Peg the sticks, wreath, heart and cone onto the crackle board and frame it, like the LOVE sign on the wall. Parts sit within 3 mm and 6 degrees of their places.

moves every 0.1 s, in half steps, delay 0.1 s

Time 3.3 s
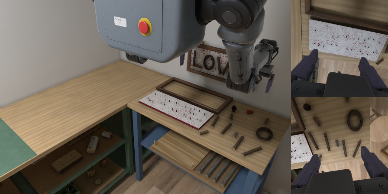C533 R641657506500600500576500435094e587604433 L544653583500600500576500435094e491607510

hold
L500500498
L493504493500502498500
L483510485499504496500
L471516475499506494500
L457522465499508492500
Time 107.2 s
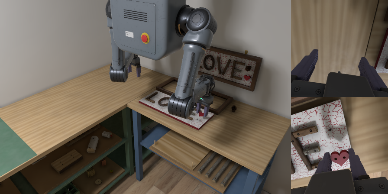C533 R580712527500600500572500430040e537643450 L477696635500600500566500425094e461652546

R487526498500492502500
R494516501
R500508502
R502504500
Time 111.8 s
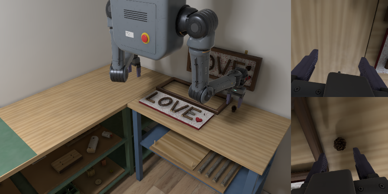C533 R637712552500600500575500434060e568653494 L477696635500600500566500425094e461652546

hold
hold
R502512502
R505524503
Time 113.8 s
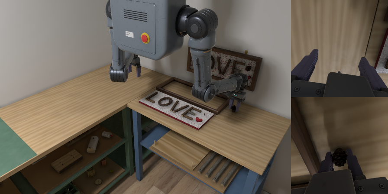C533 R639722553500600500575500434032e571652495 L477696635500600500566500425094e461652546

hold
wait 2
R498478498
R491458497
R470456491
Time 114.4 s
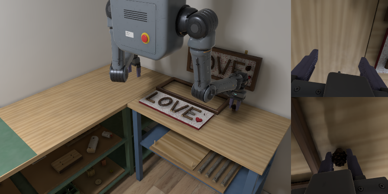C533 R639718553500600500575500434032e571652495 L477696635500600500566500425094e461652546

R449462485
R427478476
R414494473
R406502472
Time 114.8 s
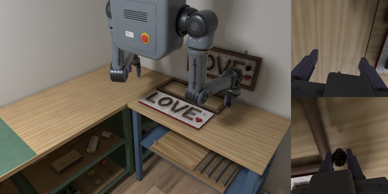C533 R626712549501600500575500434032e562654489 L477696635500600500566500425094e461652546

R406502472
R410500471
R412500473
R419502476
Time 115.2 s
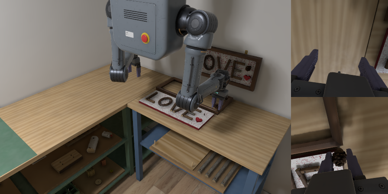C533 R603712543501600500575499434032e547652471 L477696635500600500566500425094e461652546

R429502480
R444500484
R457500487
R477504494
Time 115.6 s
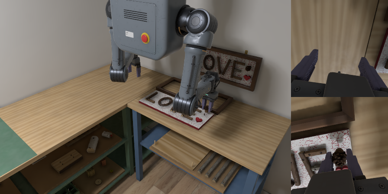C533 R591712539501600500575499434032e544650463 L477696635500600500566500425094e461652546

R494508499
R502508500
hold
R500502500
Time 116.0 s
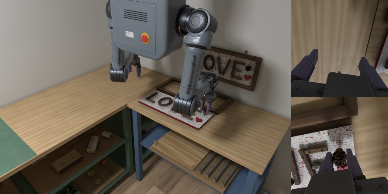C533 R589713539500600500575500434032e544649461 L477696635500600500566500425094e461652546

R500502500
hold
hold
R500502500
R500504502
